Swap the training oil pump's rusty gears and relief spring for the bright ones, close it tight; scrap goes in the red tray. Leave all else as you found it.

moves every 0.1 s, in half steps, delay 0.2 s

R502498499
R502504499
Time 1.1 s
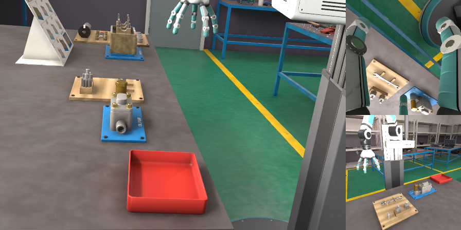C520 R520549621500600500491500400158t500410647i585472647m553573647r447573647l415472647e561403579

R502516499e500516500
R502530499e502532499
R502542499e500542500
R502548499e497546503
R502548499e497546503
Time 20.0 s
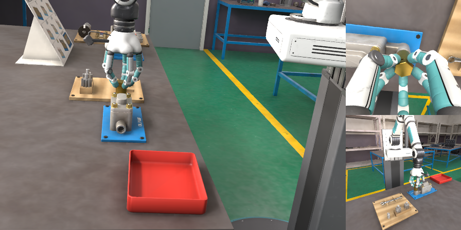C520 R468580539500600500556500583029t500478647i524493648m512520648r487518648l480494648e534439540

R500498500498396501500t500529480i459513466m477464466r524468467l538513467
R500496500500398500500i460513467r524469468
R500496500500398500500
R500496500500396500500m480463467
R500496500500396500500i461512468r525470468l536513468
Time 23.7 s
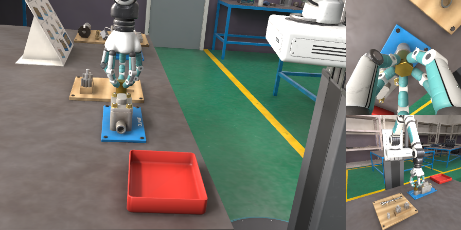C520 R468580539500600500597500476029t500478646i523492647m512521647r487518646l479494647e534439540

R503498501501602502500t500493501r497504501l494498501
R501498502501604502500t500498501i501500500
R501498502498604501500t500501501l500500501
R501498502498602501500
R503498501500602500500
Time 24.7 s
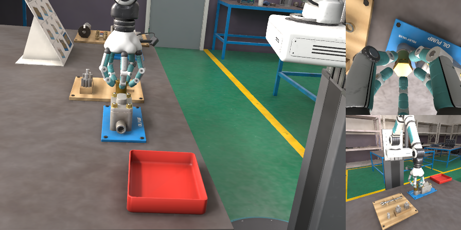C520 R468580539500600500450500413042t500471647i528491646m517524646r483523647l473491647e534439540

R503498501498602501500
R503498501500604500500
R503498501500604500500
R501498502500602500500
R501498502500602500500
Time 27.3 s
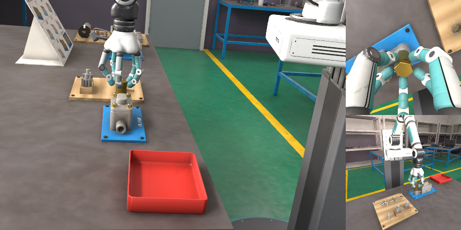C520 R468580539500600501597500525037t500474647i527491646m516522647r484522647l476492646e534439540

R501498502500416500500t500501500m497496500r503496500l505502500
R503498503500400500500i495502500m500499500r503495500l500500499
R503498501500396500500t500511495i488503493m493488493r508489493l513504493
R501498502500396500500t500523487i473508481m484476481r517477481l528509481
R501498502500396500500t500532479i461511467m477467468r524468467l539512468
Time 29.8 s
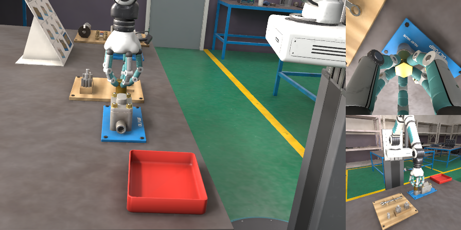C520 R468580539500600500497500400024t500479646i521495646m511517645r488515646l482494645e534439540

R504494500499396498500
R505494502500396500500r525472470l534512472
R505496502500396500500
R503496503500410500500
R503496503500448500500
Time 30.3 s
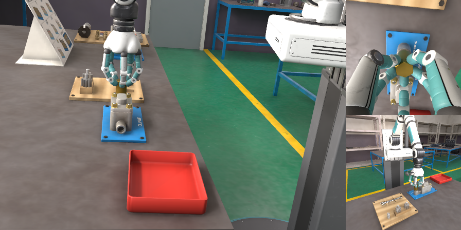C520 R468580538500600500581500442024t500479646i522494646m513516646r490516645l482496645e534439540

hold
hold
Rt500527482i461508470m480469474r521474474l532510476
R504496505497502499500t500513493i481503490m490484490r511487490l516505491
Rt500499500i499500500m500499500r501500500l501500500
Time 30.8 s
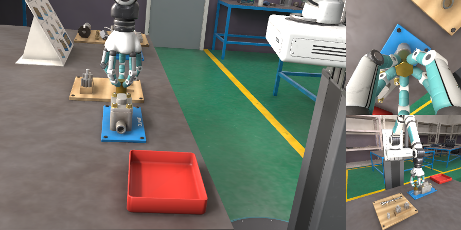C520 R468580538500600501598501481024t500479646i522494646m513516646r490516645l482496645e534439540

R503496503500504500500i501500500m501500500r500501500l500500499
Rl500500499
R503498503500510500500t500500499i500500499m500500499r500500499l500500499
R502498504500546500500t500499499i501499499m501501499r500501499l499500499
R503498503500584500500t500495499i505498499m503504499r497505499l495498499
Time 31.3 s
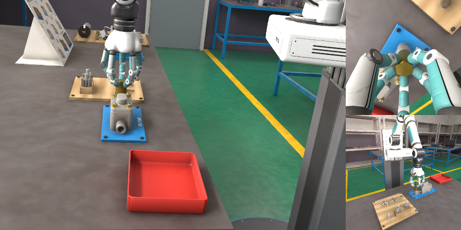C520 R468579538500600500598500479029t500476647i524493647m514518647r489518646l480495646e534438540

R503498503500600500500t500494500i505498500m503505500r495506500l494496500
R501498502500602500500t500496501i503499501r494505501l494495501
R501498502500602500500i501499501r496502501
R503498501500602500500m500501501l498499501
R503498501498604501500
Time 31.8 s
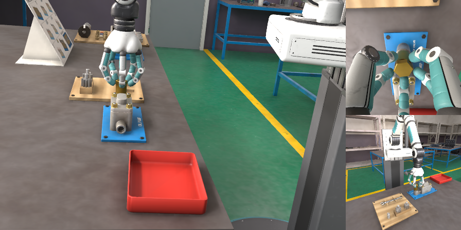C520 R468579539500600500560500420041t500471646i528492646m517522646r485523646l474492646e534439540

R503498501498604501500l501500500
R503498501500602500500
R503498501500602500500
R501498502500602500500
R501498502500604500500
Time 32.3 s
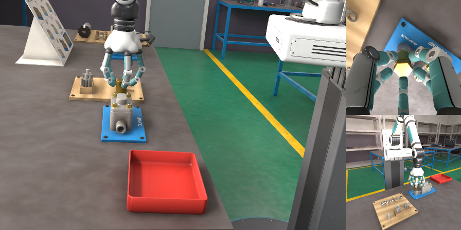C520 R468579539500600500468500405042t500471647i528491647m517523647r483524646l472491647e534438540

R503498501500604500500
R503498501500602500500
R503498501500602500500
R501498502500602500500
R501498502498602501500
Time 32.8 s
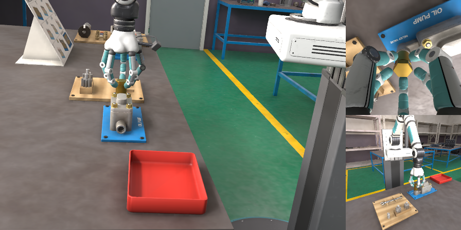C520 R468579539500600500404500473042t500471647i528491647m517523647r483524646l472491646e534439540

R503498503498604501500
R503498503500604500500
R501498502500602500500
R501498502500602500500
R503498501500602500500
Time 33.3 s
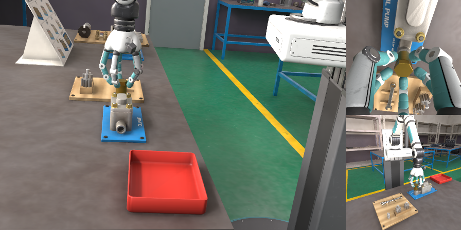C520 R468579539500600500424500565042t500471647i528491647m517523647r483524646l472491646e534439540

R503498501501602502500
R503498501501604502500
R503498501500604500500
R503498501500602500500
R501498502500602500500
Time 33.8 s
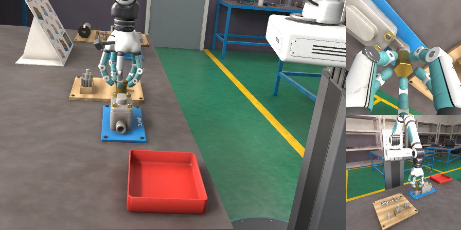C520 R468580539500600500510500599042t500471647i528491647m517523647r483524646l472491646e534438540

R501498502500602500500
R503498501500604500500
R503498501501594502500
R503498501501556502500
hold
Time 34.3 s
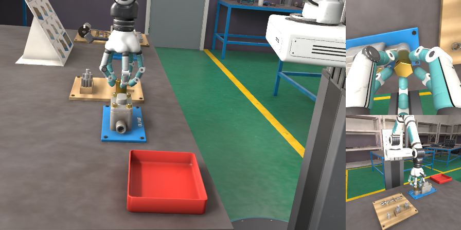C520 R468580539500600500588499547042t500471647i528491647m517523647r483524646l472491646e534439540

hold
R501498502t500501500
Rt500505500i496501500m497497500r502497500l503501500
R501498502498498501500t500506500i495501500m497496500r503496500l504502500
Rt500506500m497496500l504502500
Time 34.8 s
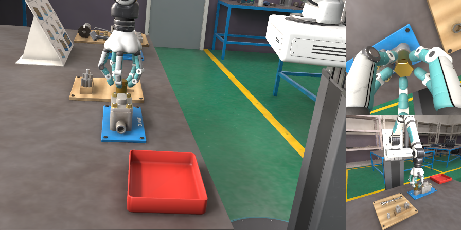C520 R468580539500600501597500524042t500471647i528491647m517523647r483524646l473491646e534439540

R503498503500492500500t500506500i495502500m497495500r503496500l505502500
R503498501500456500500t500506500i495502500m500499500r503496500l505501500
R503498501500416500500t500504500i495502500r503496500l505501500
R503498501500398500500t500500499i495502500r500500499l505502500
R503498501500396500500t500511494i487504493m491488493r509488493l512504493
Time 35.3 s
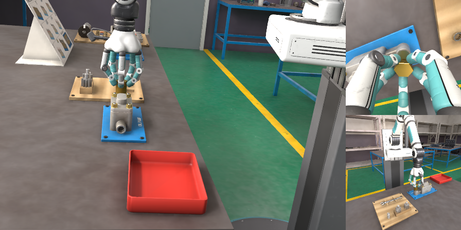C520 R468579539500600500589500547030t500479648i522493647m514520647r485519647l478493647e534438540

R503498503500396500500t500522486i473508481m481475481r518476481l527509481
R502498504500396500500t500531479i462511467m475466469r526466468l538513468
R502496504500398500500t500530479i462511468m476467469r526467467l537513468
R502496504500398500500m476468470l536514469
R501496502500396500500r527469468
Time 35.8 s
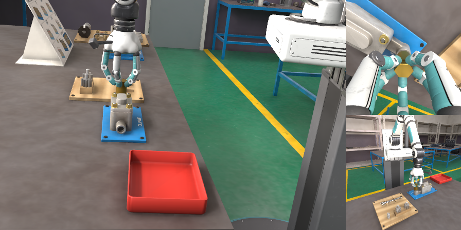C520 R468580539500600500511500599025t500481646i519494646m513516646r485517646l481493646e534439540

R501496502500396500500m475469470
R501496502500396500500
R501496502500396500500
R499496503500396500500
R499496503500398500500
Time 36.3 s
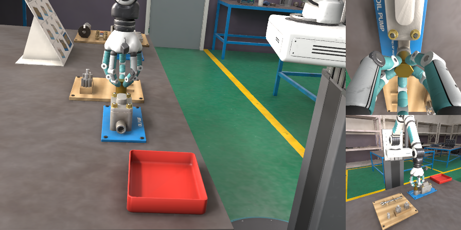C520 R469580539500600500424500565025t500481646i518494646m514516646r485517646l481494646e534439540

R501496502500398500500
R500496500500396500500
R500496500500396500500t500529480m474470469r527469468l536513469
R500496500500396500500
R500496500500396500500
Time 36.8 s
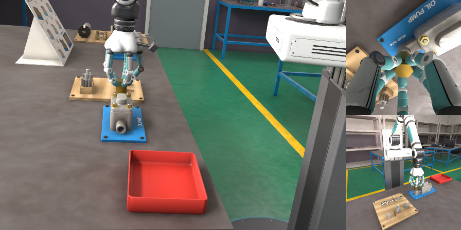C520 R469580539500600500404500473025t500481646i518494646m514516646r485517646l481494646e534438540

R500496500500398500500
R500496500500398500500
R502496499500396500500m474470470r528470468
R502496499500396500500
R502496499500396500500
